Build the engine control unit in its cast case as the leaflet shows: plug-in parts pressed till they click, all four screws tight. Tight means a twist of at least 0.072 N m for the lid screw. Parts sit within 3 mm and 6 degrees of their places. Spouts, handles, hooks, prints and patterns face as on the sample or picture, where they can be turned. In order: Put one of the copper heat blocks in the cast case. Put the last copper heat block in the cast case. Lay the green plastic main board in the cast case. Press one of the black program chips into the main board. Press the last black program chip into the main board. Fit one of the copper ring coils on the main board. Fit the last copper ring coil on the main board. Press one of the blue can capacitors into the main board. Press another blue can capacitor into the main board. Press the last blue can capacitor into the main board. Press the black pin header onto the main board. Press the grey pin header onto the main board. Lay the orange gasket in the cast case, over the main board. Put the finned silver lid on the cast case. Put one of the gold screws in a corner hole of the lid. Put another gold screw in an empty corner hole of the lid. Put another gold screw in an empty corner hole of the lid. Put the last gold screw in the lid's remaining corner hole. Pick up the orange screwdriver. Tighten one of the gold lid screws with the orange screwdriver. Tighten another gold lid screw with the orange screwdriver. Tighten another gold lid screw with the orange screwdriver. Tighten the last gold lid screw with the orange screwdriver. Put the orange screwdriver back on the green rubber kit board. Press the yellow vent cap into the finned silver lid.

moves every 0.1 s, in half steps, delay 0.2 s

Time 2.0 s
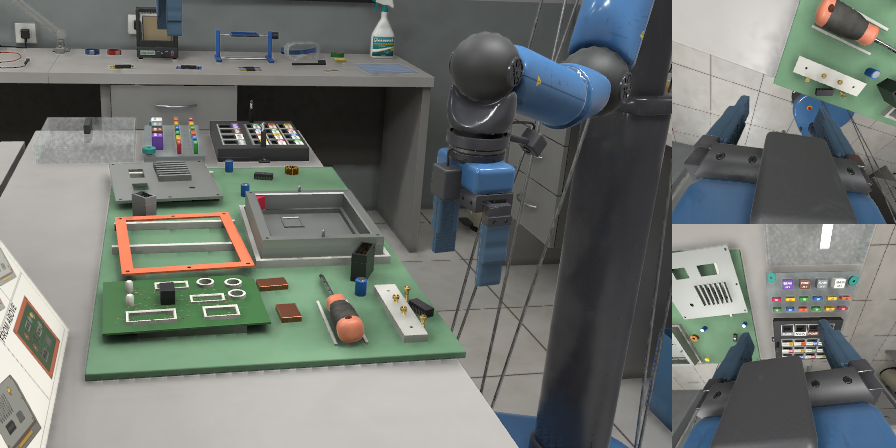C520 R416555679500600500463500593094e494511672 L541593477500600500463500593094e590547539

hold
R510504494
R523512485
R542524474
R560534462
R573542453
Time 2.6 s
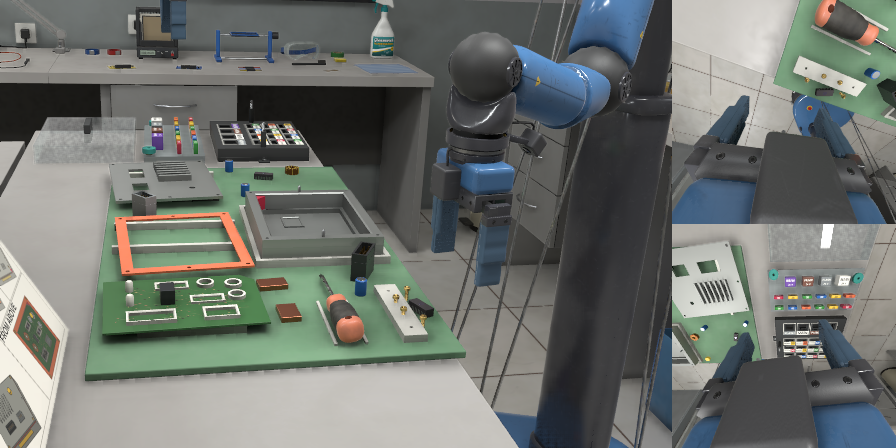C520 R421558676500600500463500593094e498517670 L541593477500600500463500593094e590547539

R577544450
R579544451
R580546449
R580546449
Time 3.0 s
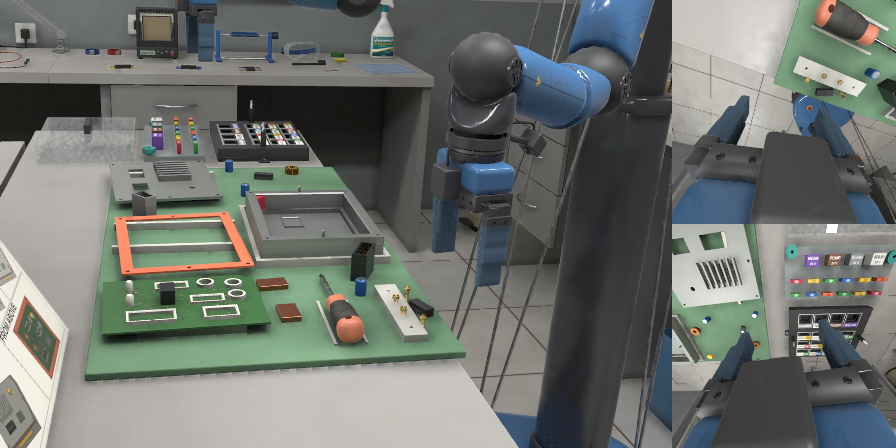C520 R439568664500600500463500593094e514533665 L541593477500600500463500593094e590547539

R579546451
R579546451
R580546449
R579546451
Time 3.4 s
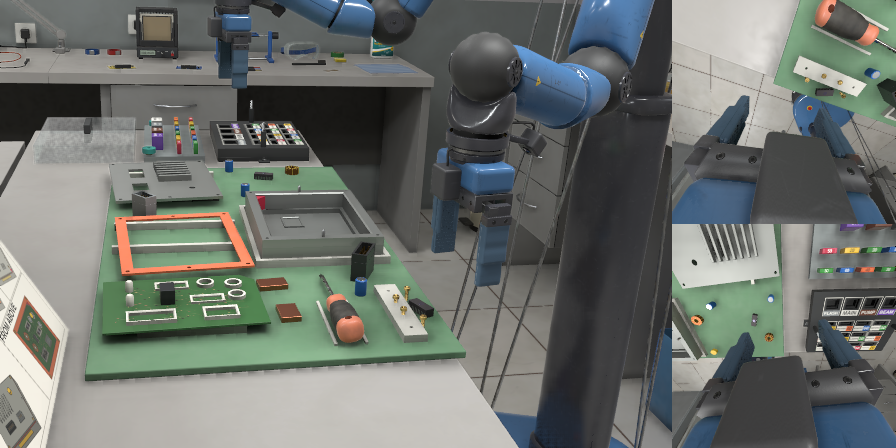C520 R455578654500600500463500593094e531543661 L541593477500600500463500593094e590547539

R579546451
R577544450
R574542454
R560536462
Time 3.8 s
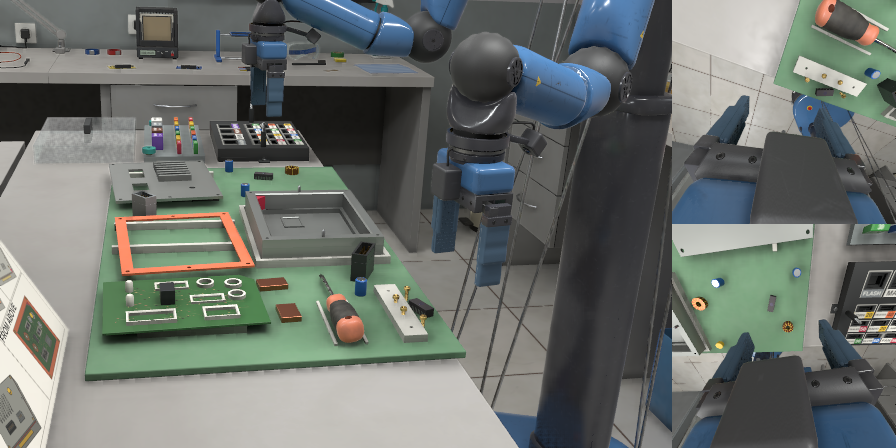C520 R472588643500600500463500593094e548550659 L541593477500600500463500593094e590547539

R545526473
R525514484
R510506494
hold
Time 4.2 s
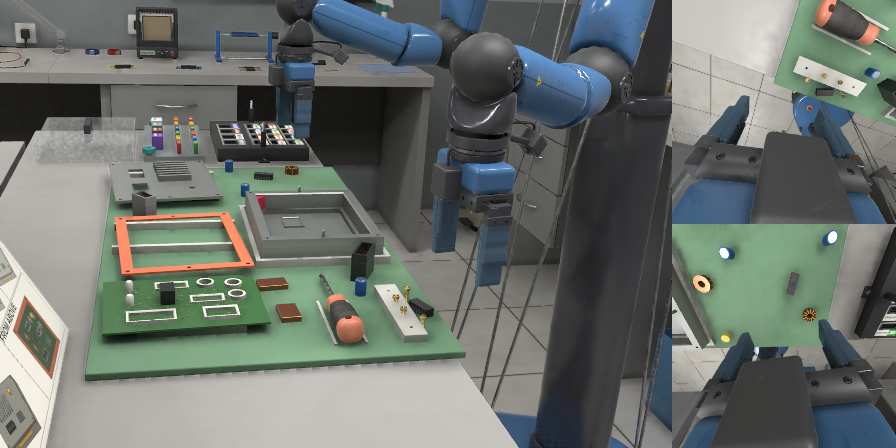C520 R483594636500600500463500593094e557551660 L541593477500600500463500593094e590547539

hold
B501501499
B505505496
B511511491
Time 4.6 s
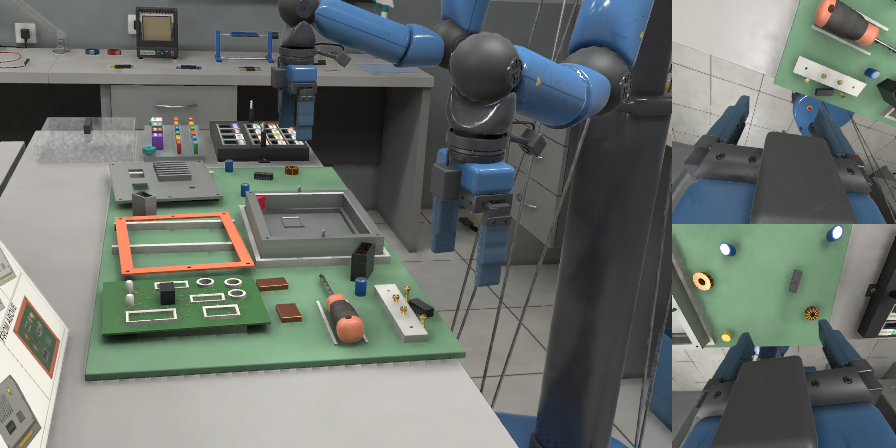C520 R483594636500600500463500593094e557551660 L540593477500600500463500593094e590547539

R499500496 B519519484
B525526479
B530530475
B532532474
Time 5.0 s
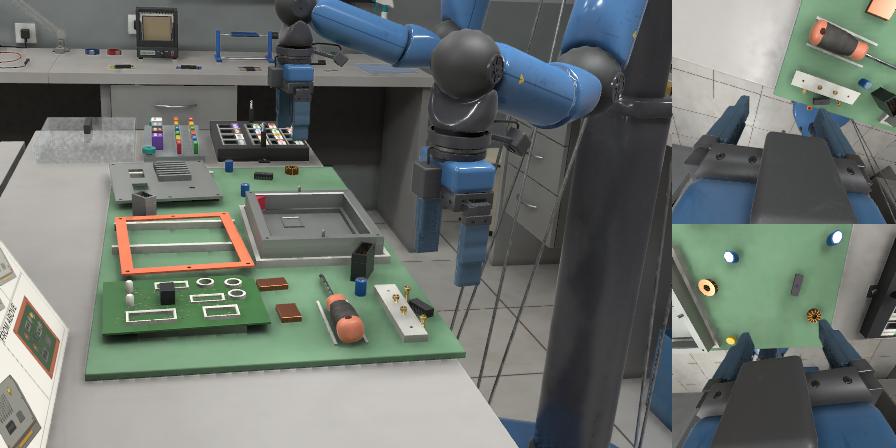C520 R480594633500600500467500594094e555551653 L531592472500600499467500595094e582547530

B532531473
B530529474
B526526477
B521521482
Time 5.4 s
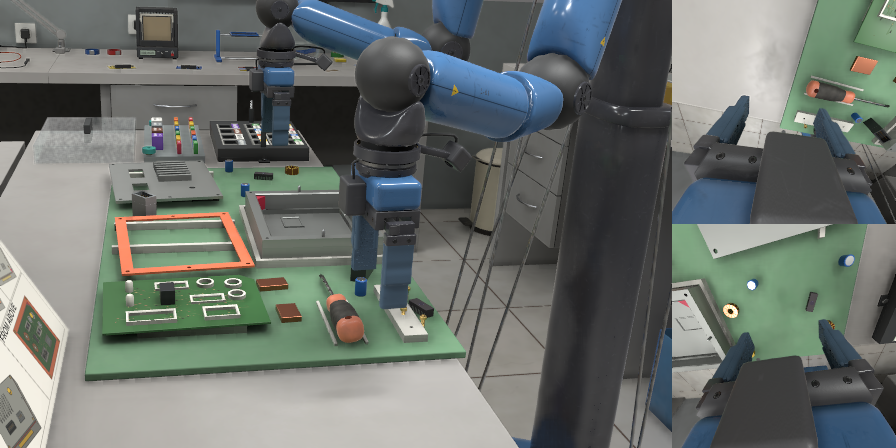C520 R472594624500600500475500597094e549551639 L510593459500600500475500597094e566547515

B514514488
B507506494
hold
hold
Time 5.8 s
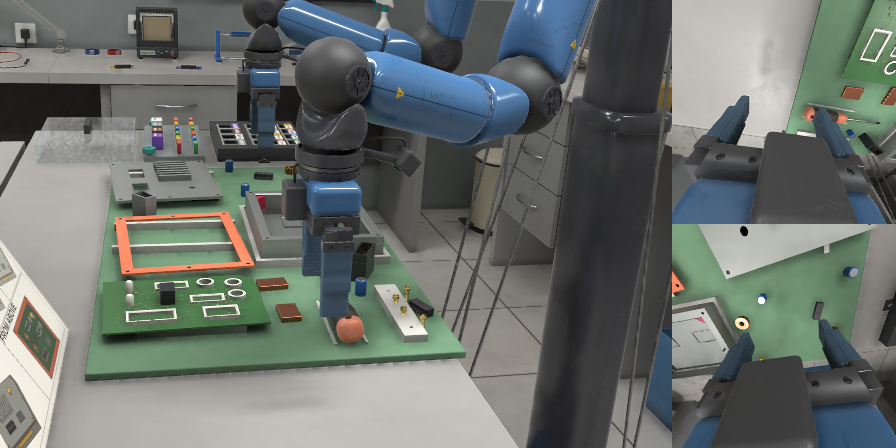C520 R468594621500600500479500598094e546551633 L499594454500600500479500598094e558547508

hold
hold
hold
hold
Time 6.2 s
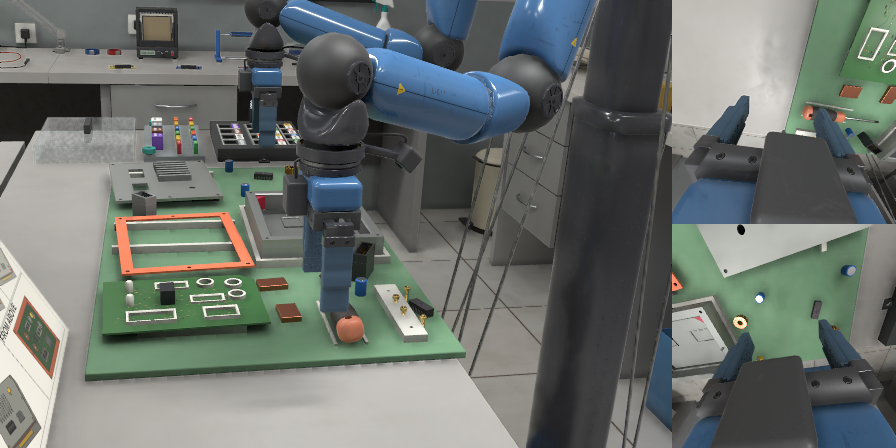C520 R469594622500600500479500598094e546551633 L500592456500600500479500598094e558547508

hold
hold
hold
L497498518500500500464
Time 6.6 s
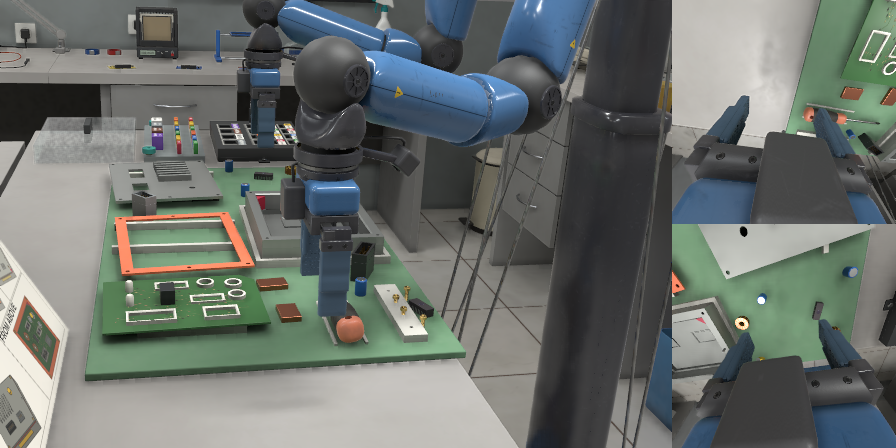C520 R469594621500600500479500598094e546551633 L499593455500600500479500598094e558547508

L491500535500498500500
L481504555
L474506574500498500500
L471506592500496500500
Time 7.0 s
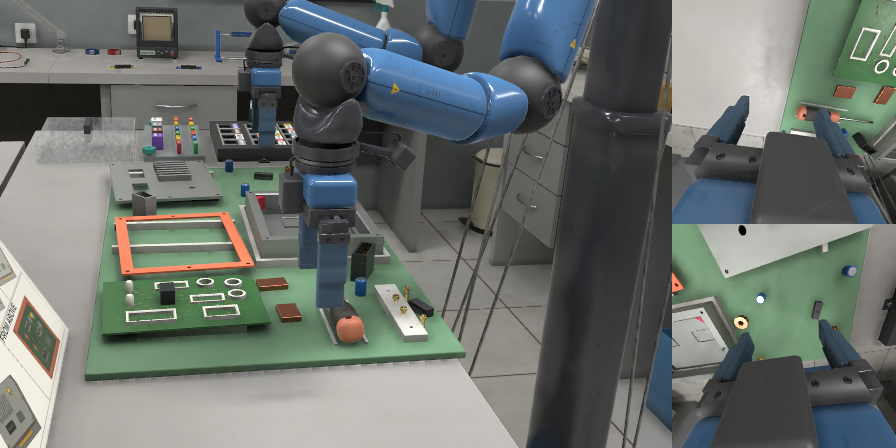C520 R469594622500600500479500598094e546551633 L497593462500600500478500598087e559548511

L469504601500496500500
L468504603500496500500
L468506603502496501500
L468508603502496501500
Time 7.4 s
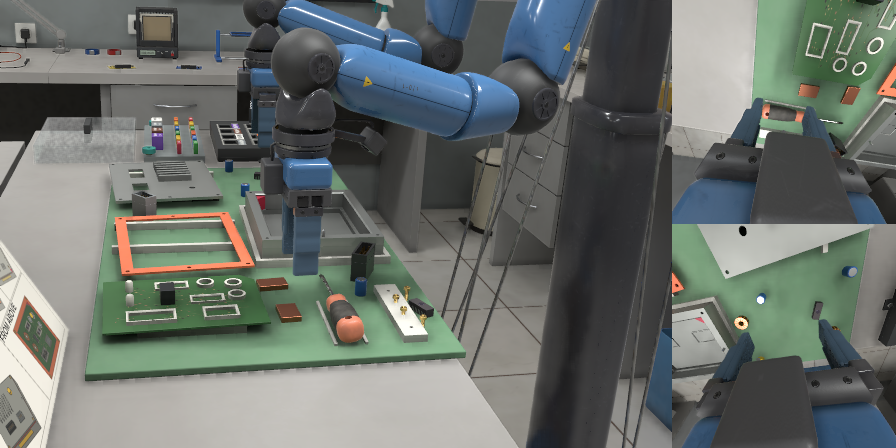C520 R469594622500600500479500598094e546551633 L490595486500600499475501597058e561549519

L469508601502496501500
L472512590502496501500
L476520574
L483536547
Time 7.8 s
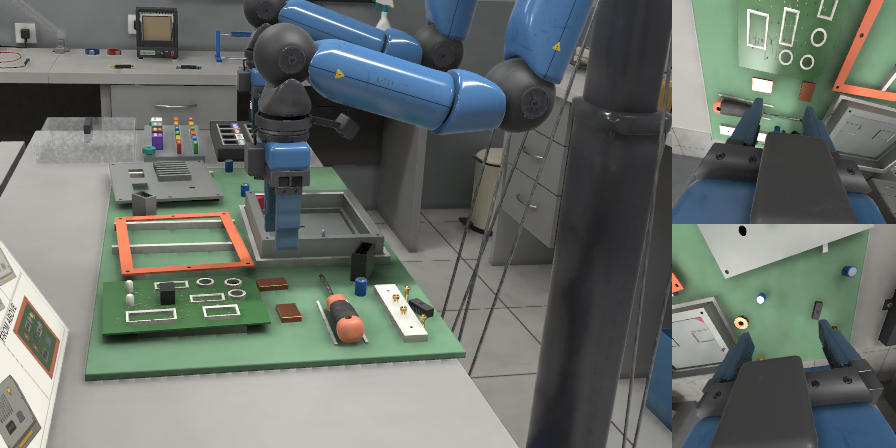C520 R469594621500600500479500598094e546551633 L484597505500600500472500596058e561550524

L492548523499498502500
L498548506
L500538500502500501500
L501520498
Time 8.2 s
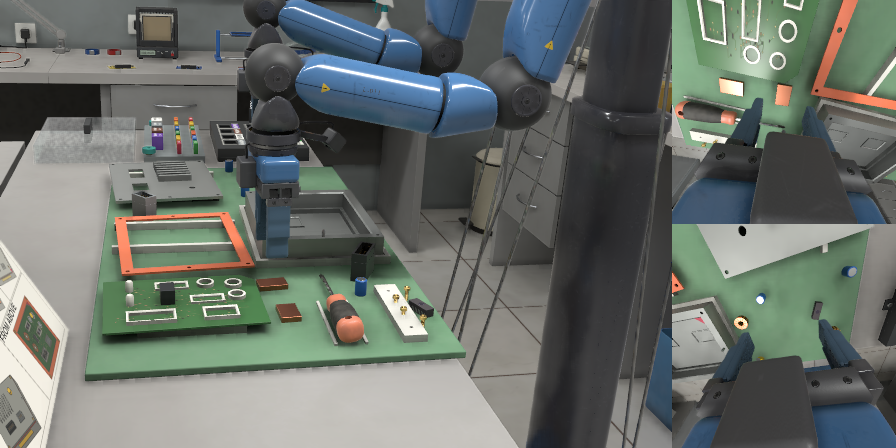C520 R469594622500600500479500598094e546551633 L482606512500600499471501596058e560550526

L500506500
hold
hold
hold
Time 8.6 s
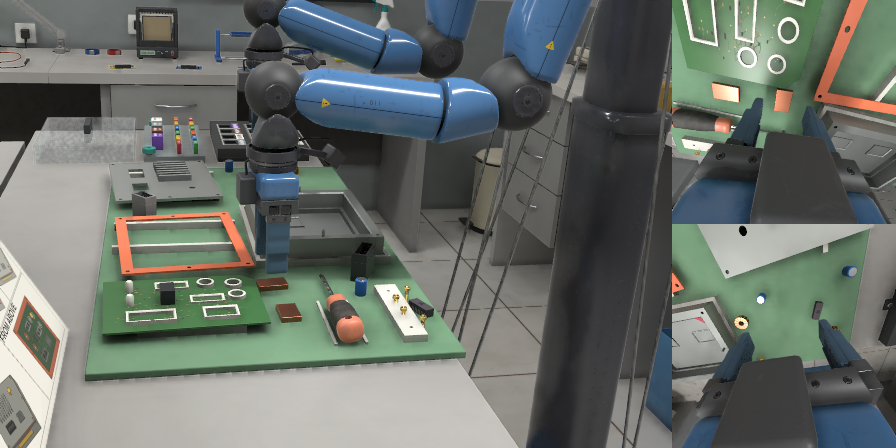C520 R469594621500600500479500598094e546551633 L481609512500600500471500596058e560550526

hold
hold
L502514499500498500486
L504530499
L504536499
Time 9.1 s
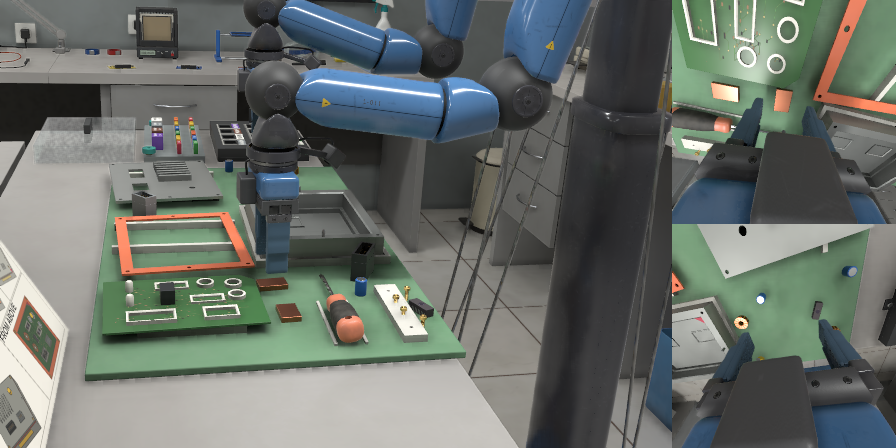C520 R469594621500600500479500598094e546551633 L482611512500600500471500596058e560550526

L501534498
L500520500
L500506500
hold
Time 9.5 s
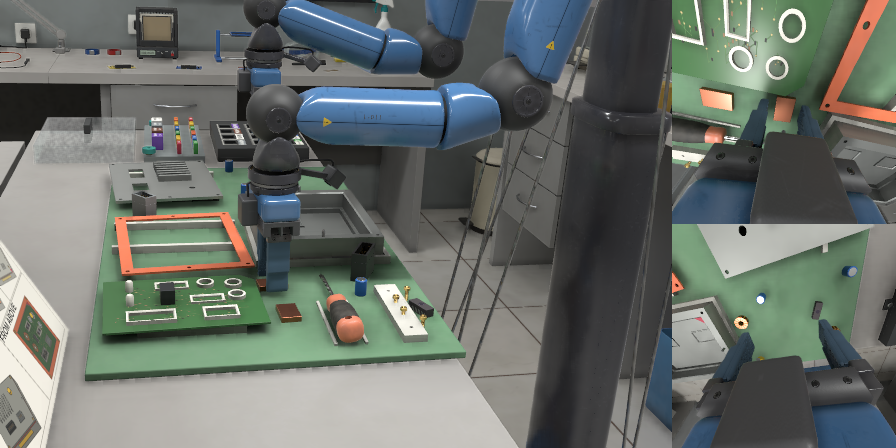C520 R469594622500600500479500598094e546551633 L482617512500600500471500596044e560550525

L500498500498500499460
L500498500498500499460
L500500500500500500460
L500500500500500500460
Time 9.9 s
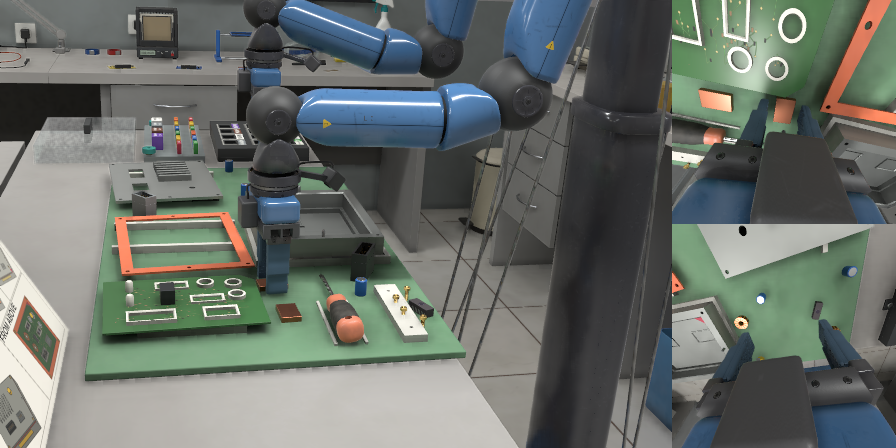C520 R469594622500600500479500598094e546551633 L482617512500600499471501596033e560550526

hold
hold
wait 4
L500482500
L502460501
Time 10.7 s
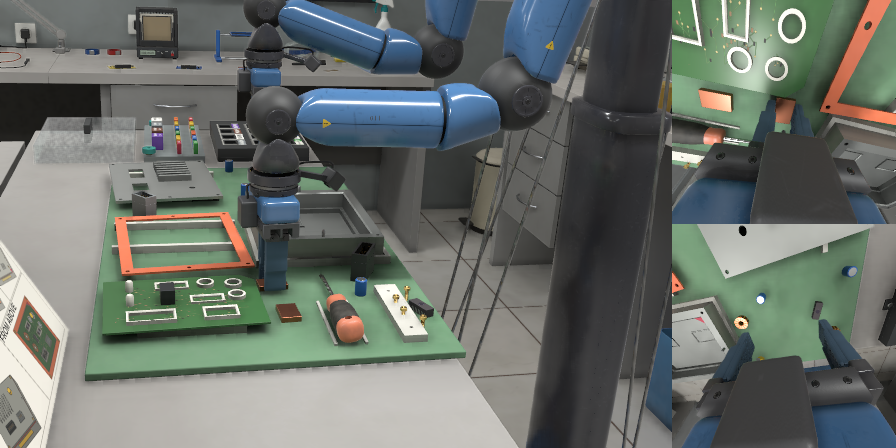C520 R469594622500600500479500598094e546551633 L482617512500600499471501596025e560550526

L501438502500496500500
L503426511500488500500
L509442536500460500500
L515468562502430501500
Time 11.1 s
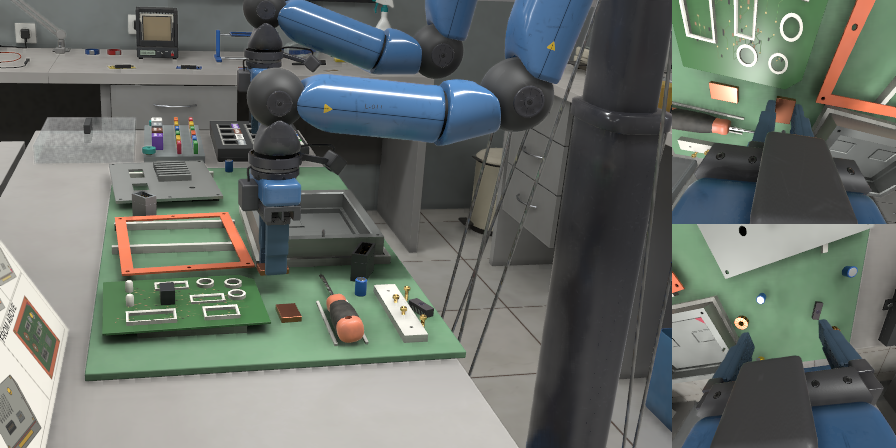C520 R469594621500600500479500598094e546551633 L482604513500600499467500594025e561550526

L518488579502414501500
L519496584500408500500
L521500584500406500500
L519500584502406501500
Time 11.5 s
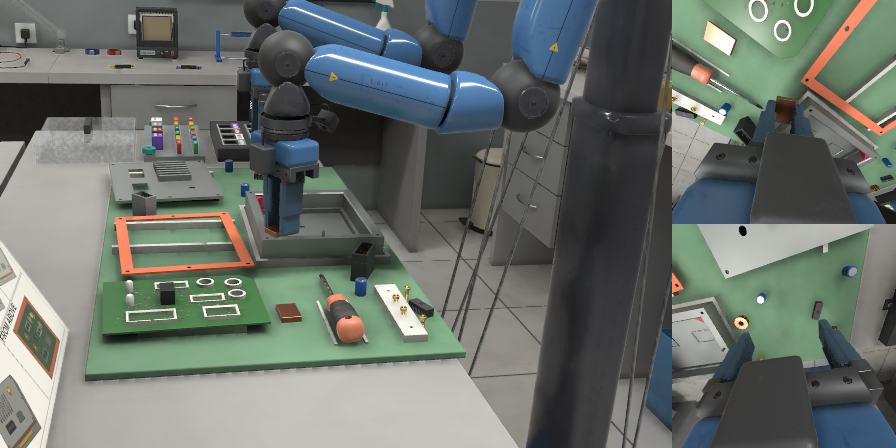C520 R469594621500600500479500598094e546551633 L485600526500600500424500566025e565551529

L518504579502410501500
L517510575502416501500
L513526553502438501500
L507546527502466501500
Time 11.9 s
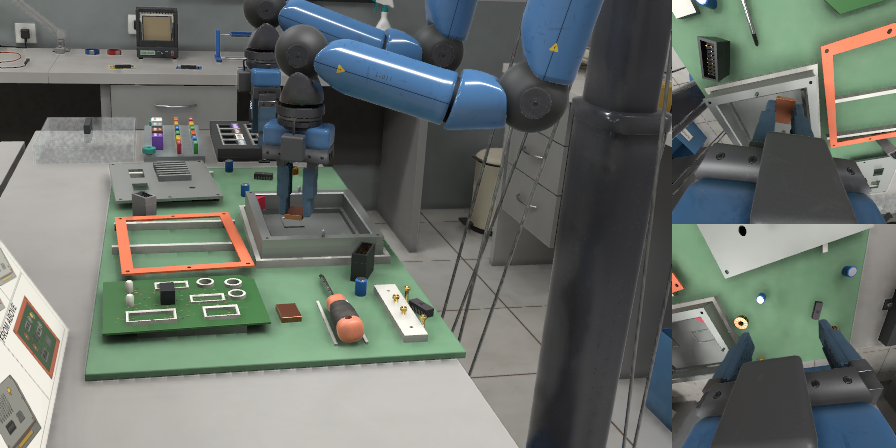C520 R469594622500600500479500598094e546551633 L490601544500600499400500502025e568551532

L503552511502486501500
L499544502
L498526499
L500508500
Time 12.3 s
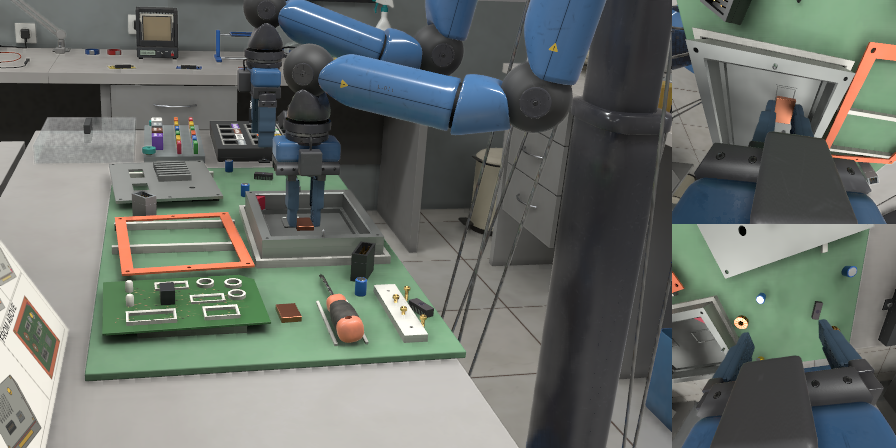C520 R469594622500600500479500598094e546551633 L491611550500600500402500479025e569551532

hold
hold
hold
hold
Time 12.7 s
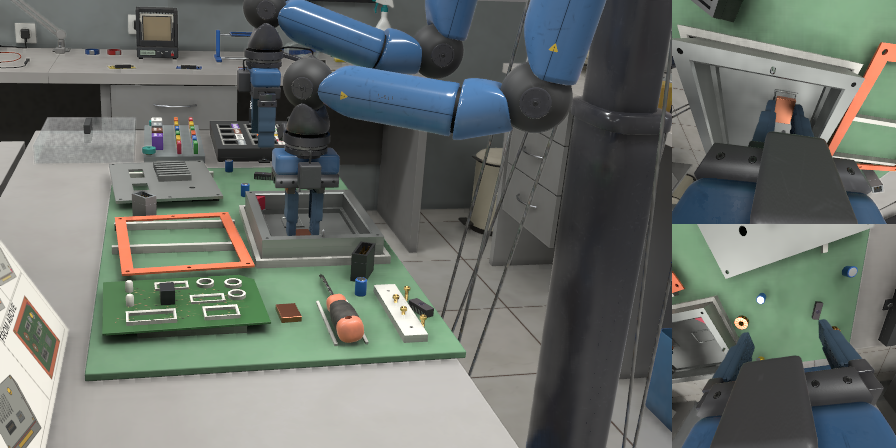C520 R469594622500600500479500598094e546551633 L491613550499600500402499479025e569551532

hold
L500506500
L502512501
L502516501
L500514500
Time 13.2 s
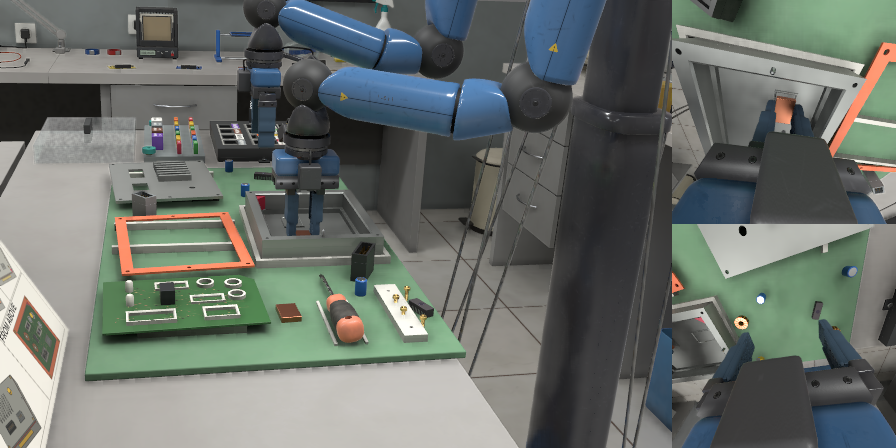C520 R469594621500600500479500598094e546551633 L491614550499600500402500479025e569551532

L500508500
hold
hold
hold
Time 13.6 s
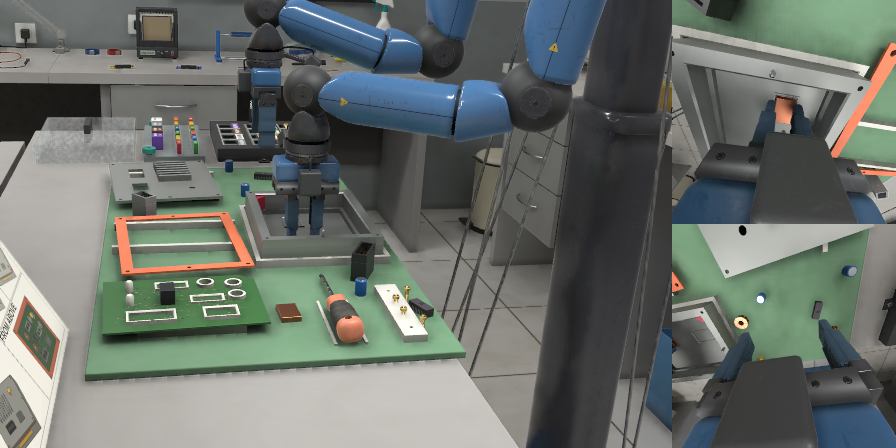C520 R469594622500600500479500598094e546551633 L491616550500600500402500479025e569551532

L500506500500500500511
hold
hold
hold
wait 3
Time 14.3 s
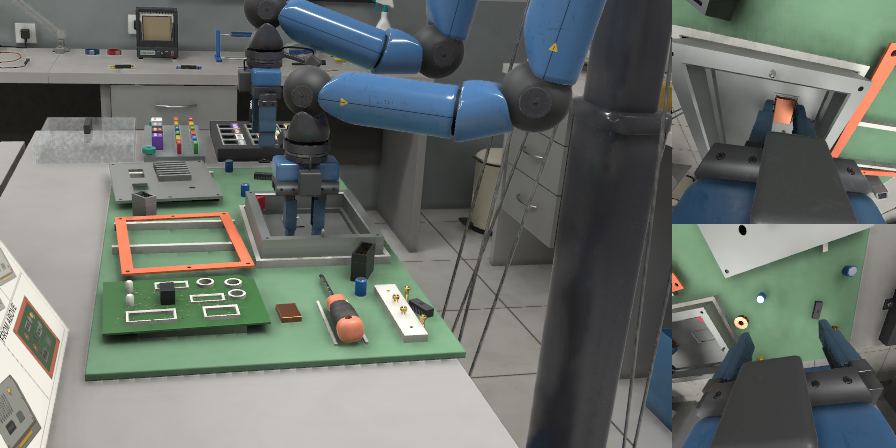C520 R469594622500600500479500598094e546551633 L491616550500600500402500479036e569551532

hold
L500482500
L501462498
L500440494500504500500
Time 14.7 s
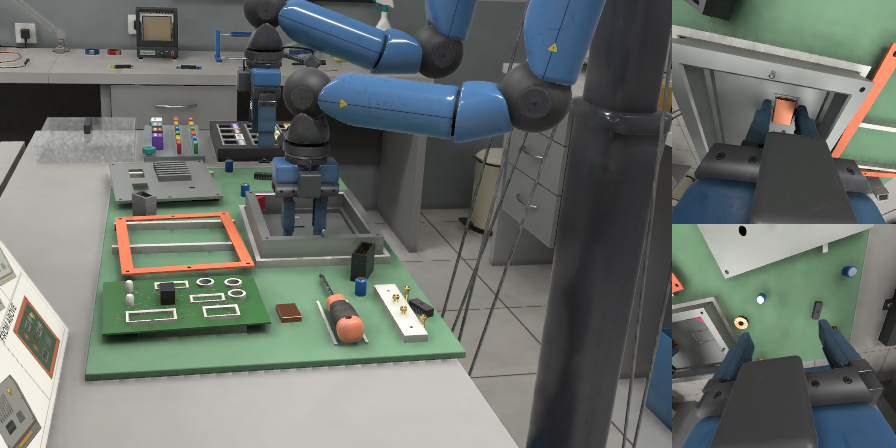C520 R469594622500600500479500598094e546551633 L491615550499600500402500479036e569551532

L500430485500512500536
L498448452500536500500
L497472417501560498500
L497490396499576498500
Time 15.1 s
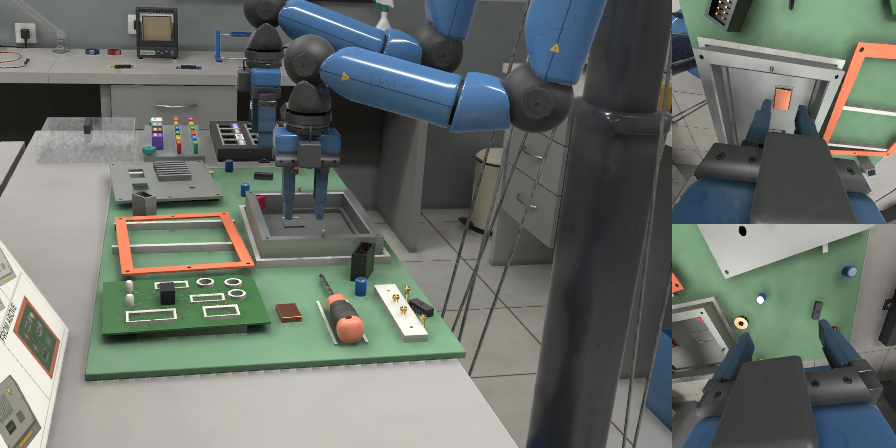C520 R469594622500600500479500598094e546551633 L491602545499600500400499493036e570552531

L496498389498582499500
L497500387498584499500
L495500385498586499500
L495500385500586500500
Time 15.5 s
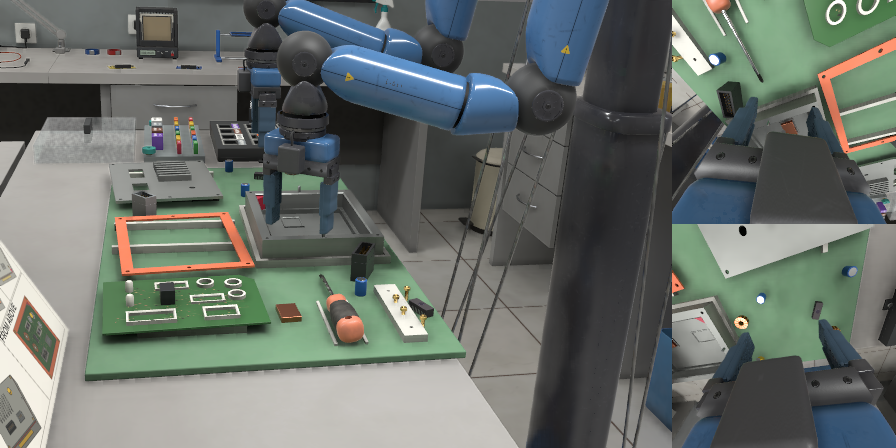C520 R469594621500600500479500598094e546551633 L490601521500600500414500550072e569551528

L497500387500584500500
L496506400498574499500
L495512416498562499500
L497522448498540499500
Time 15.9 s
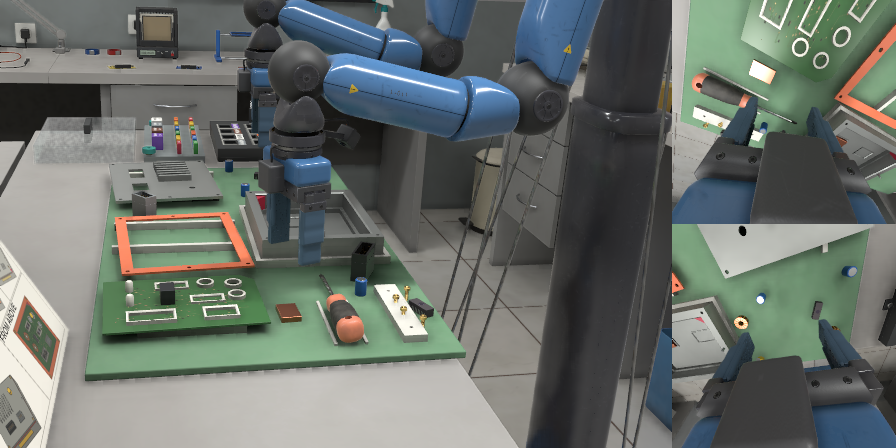C520 R469594622500600500479500598094e546551633 L489601498500600501459499591072e564550523

L500526477498518501500
L501516496
L502504501
hold
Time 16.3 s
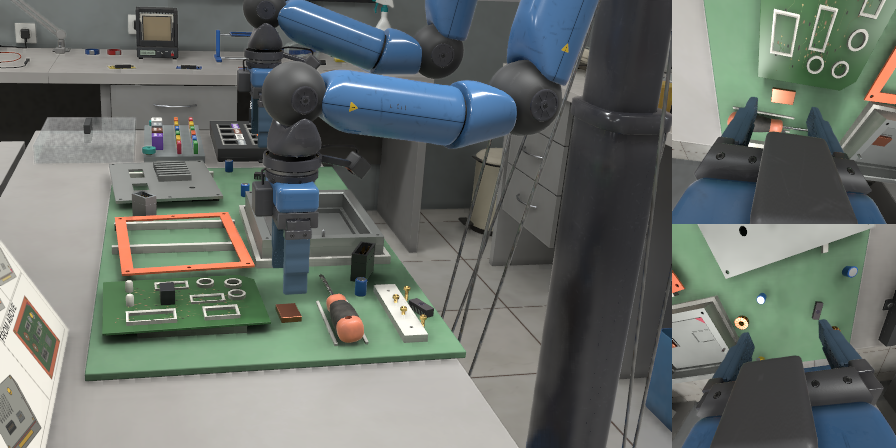C520 R469594621500600500479500598094e546551633 L489606490500600500477500597072e563550521

hold
hold
hold
hold
L500512500500496500486
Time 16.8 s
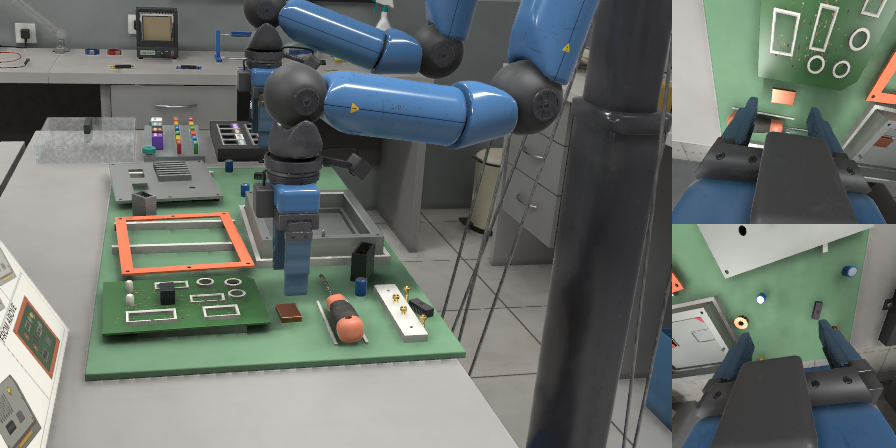C520 R469594621500600500479500598094e546551633 L489606490500600500476500597072e563550521

L501526498501494498500
L501534498
L500536500
L500534500
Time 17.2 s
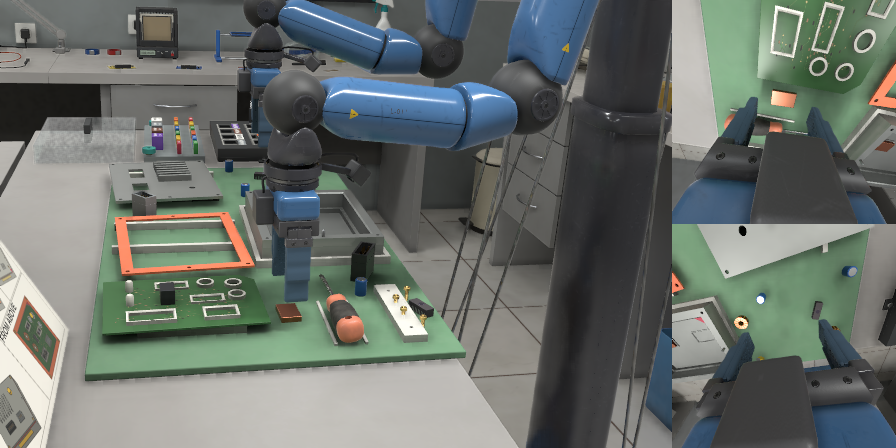C520 R469594622500600500479500598094e546551633 L489610490501600500474500597064e562550521

L500528500
L500516500
hold
hold
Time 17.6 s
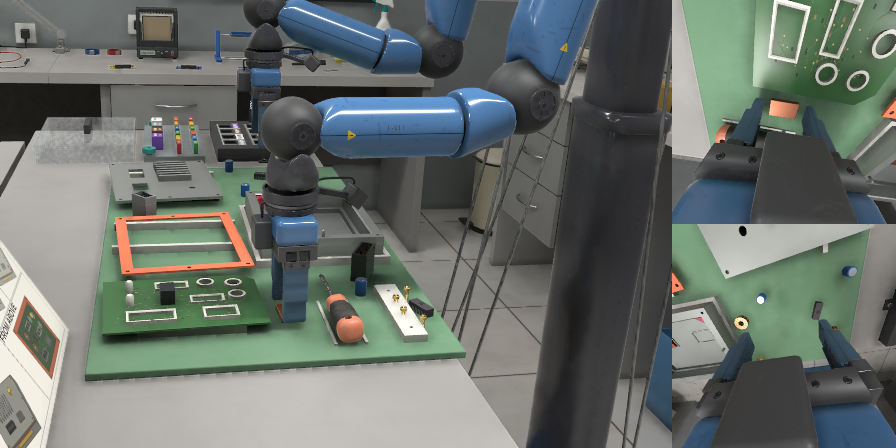C520 R469594621500600500479500598094e546551633 L489617490501600500474500597058e562550521

L500500500500500500460
L500500500500500500460
L500498500500500500460
L502498501500500500460
L502500501500500500460
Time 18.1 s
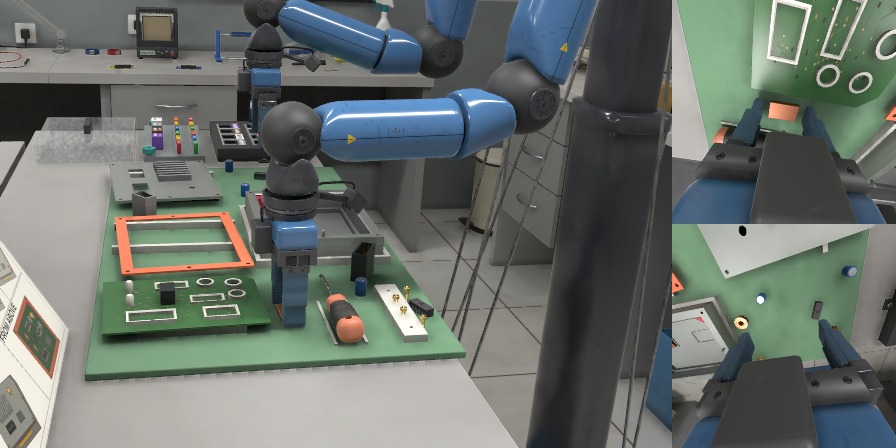C520 R469594622500600500479500598094e546551633 L489617490501600500474500597044e562550521

hold
hold
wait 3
L500482500
L500462500
